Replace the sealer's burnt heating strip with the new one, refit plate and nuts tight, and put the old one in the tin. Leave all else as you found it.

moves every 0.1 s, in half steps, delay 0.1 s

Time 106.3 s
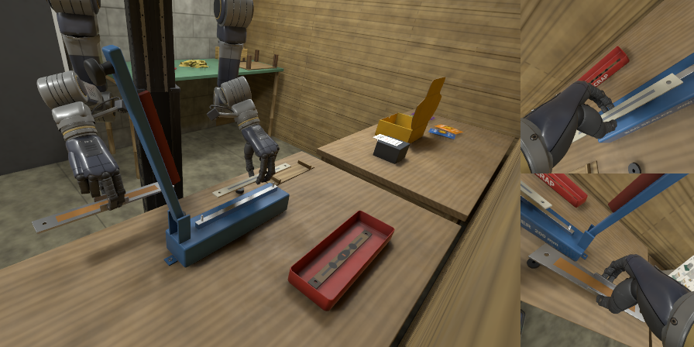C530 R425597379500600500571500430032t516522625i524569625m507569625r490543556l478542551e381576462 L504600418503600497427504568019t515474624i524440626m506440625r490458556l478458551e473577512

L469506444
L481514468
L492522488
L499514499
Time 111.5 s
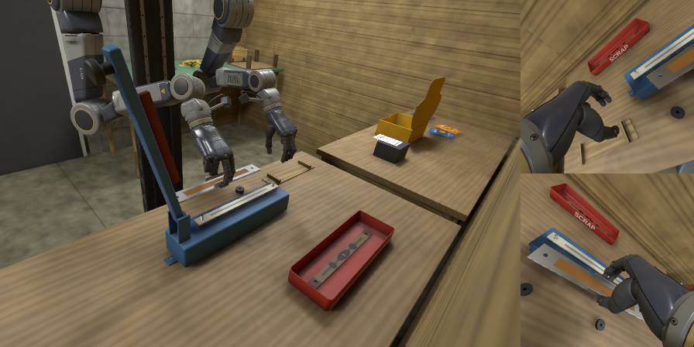C530 R482598412500600498571499430032t515522624i524569625m507569625r490543556l478542551e389577443 L521600461501600499429501570051t515486625i524420626m507420626r490460566l479461559e451566535

R563504462497502494500 L500500506
R536510468
R516516482500500497500e507496485
R504510493
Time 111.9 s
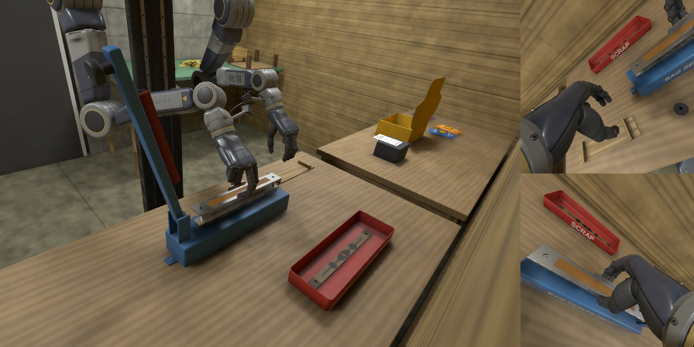C530 R495601405502600497571496429032t515522624i524569625m507569625r490543556l478542551e400574434 L522600462500600500429500570051t515486625i524420626m507420626r490460566l479461559e451565535

R499502499
hold
hold
hold
R497500500499502499500t505537486
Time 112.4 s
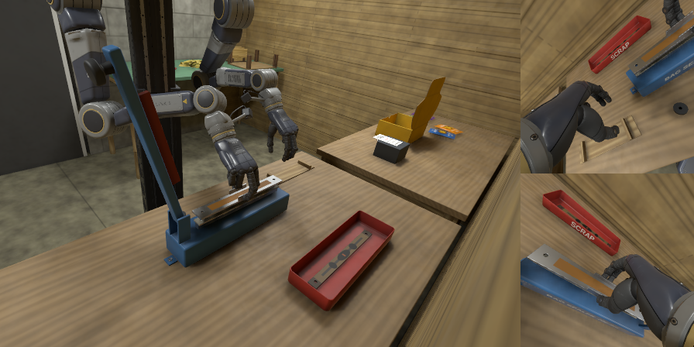C530 R496602405503600497571496429032t515522624i524569625m507569625r490543556l478542551e400574434 L522600462500600500429500570051t515486625i524420626m507420626r490460566l479461559e451565535

R499502501
R499506501500502500500
R499506501
R497506500
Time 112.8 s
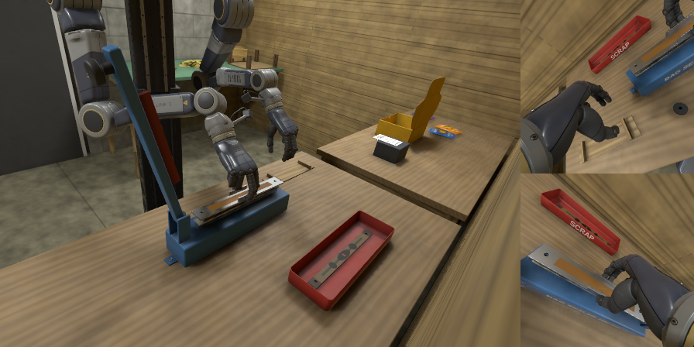C530 R496603405503600496570495428032t516522625i524569625m507569625r490543556l478542551e400574434 L522600462500600500429500570051t515486625i524420626m507420626r490460566l479461559e451565535

R497506500
hold
R499500501
hold
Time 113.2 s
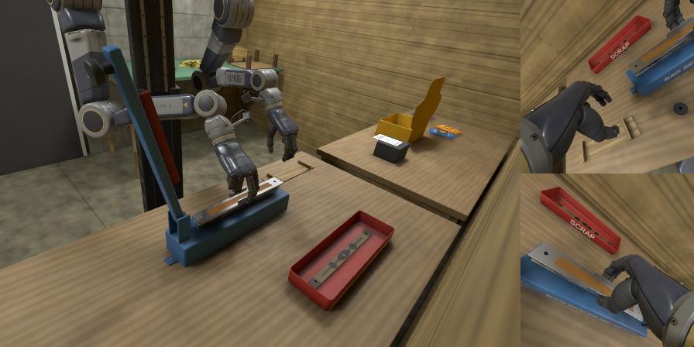C530 R496605405503600496570495428032t516522625i524569625m507569625r490543556l478542551e399574434 L522600462500600500429500570051t515486625i524420626m507420626r490460566l479461559e451565535

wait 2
R497500503
R497502503
R499504501
R499506501
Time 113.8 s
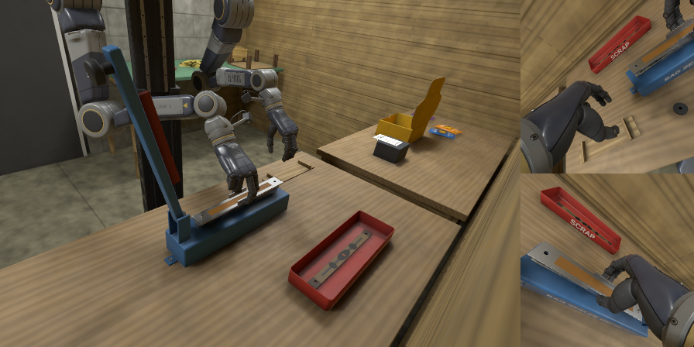C530 R496605405503600496570495428032t516522624i524569625m507569625r490543556l478542551e399574434 L522600462500600500429500570051t515486625i524420626m507420626r490460566l479461559e451565535

hold
hold
R499504501
R500502500
R499502499
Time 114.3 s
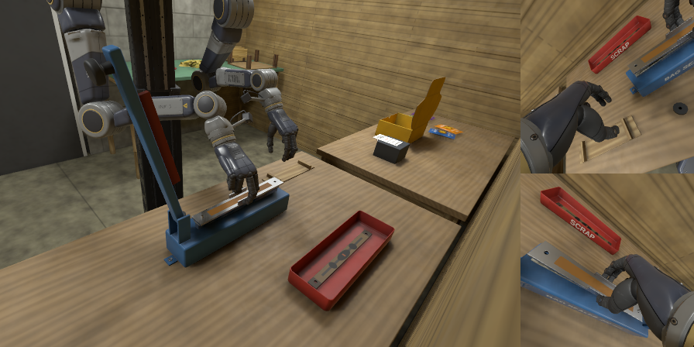C530 R496605405503600496570495428032t516522624i524569625m507569625r490543556l478542551e399574434 L522600462500600500429500570051t515486625i524420626m507420626r490460566l479461559e451565535

R497502500
R496502501
hold
R494502503
hold
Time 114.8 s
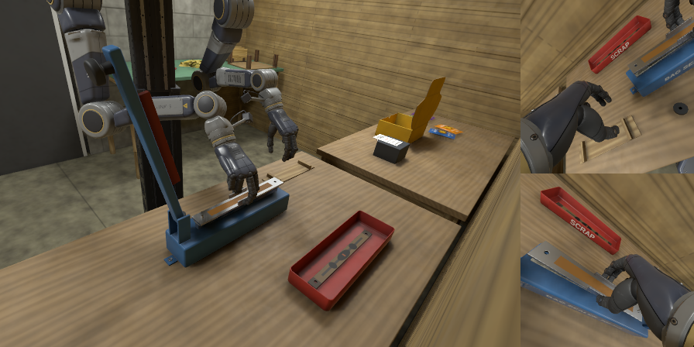C530 R496605405503600496570495428032t516522624i524569625m507569625r490543556l478542551e399574434 L522600462500600500429500570051t515486625i524420626m507420626r490460566l479461559e451565535

hold
R496502504
R498502504
hold
R500502503
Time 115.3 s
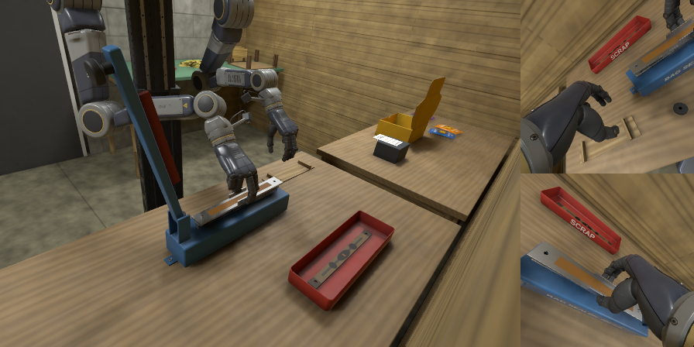C530 R496605405503600496570495428032t516522624i524569625m507569625r490543556l478542551e399574434 L522600462500600500429500570051t515486625i524420626m507420626r490460566l479461559e451565535

hold
R501502501
hold
R500502500
R499502499
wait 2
R496504498
R494504500
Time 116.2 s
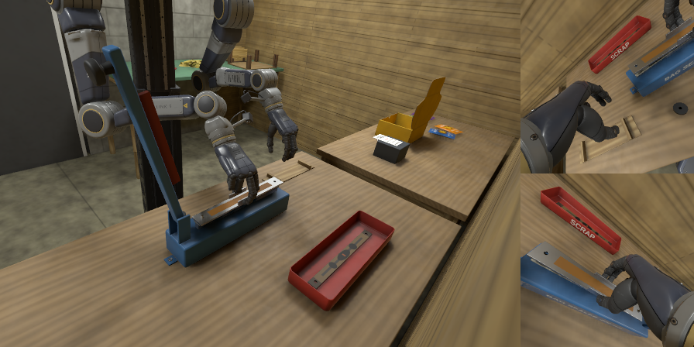C530 R496605405503600497570495428032t516522624i524569625m507569625r490543556l478542551e399574434 L522600462500600500429500570051t515486625i524420626m507420626r490460566l479461559e451565535

R496504501
R499504501
hold
R497506503
hold
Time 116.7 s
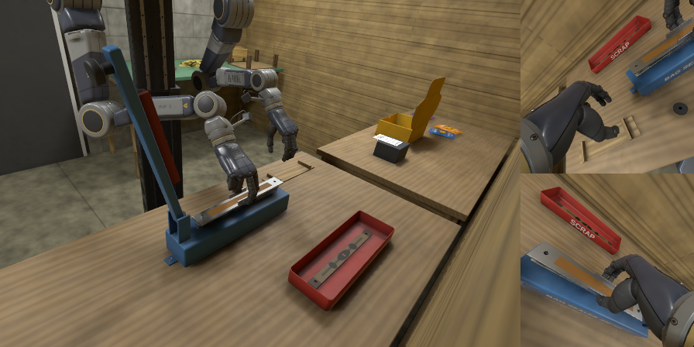C530 R496605405503600496570495428032t516522624i524569625m507569625r490543556l478542551e399574434 L522600462500600500429500570051t515486625i524420626m507420626r490460566l479461559e451565535

hold
R500502500
hold
R499502499
R496502498
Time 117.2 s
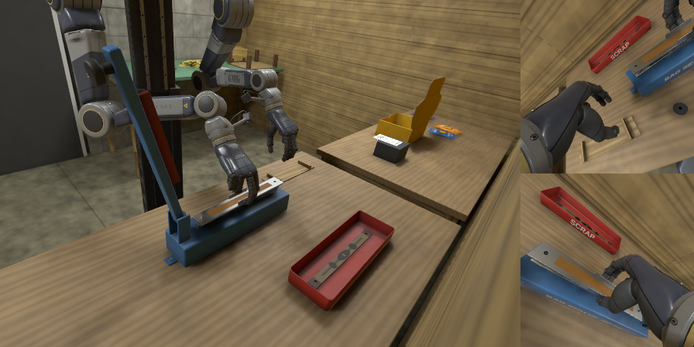C530 R496605405503600497570495428032t516522624i524569625m507569625r490543556l478542551e400574434 L522600462500600500429500570051t515486625i524420626m507420626r490460566l479461559e451565535

hold
R494502500
R494502503
R494502503
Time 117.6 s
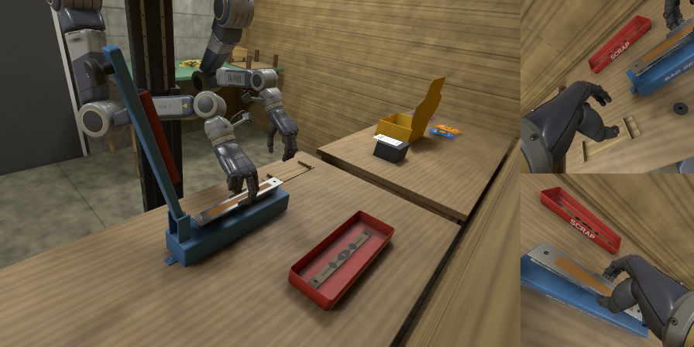C530 R496605405503600497570495428032t516522624i524569625m507569625r490543556l478542551e399574434 L522600462500600500429500570051t515486625i524420626m507420626r490460566l479461559e451565535

R496502504
R497502506
hold
R501502504
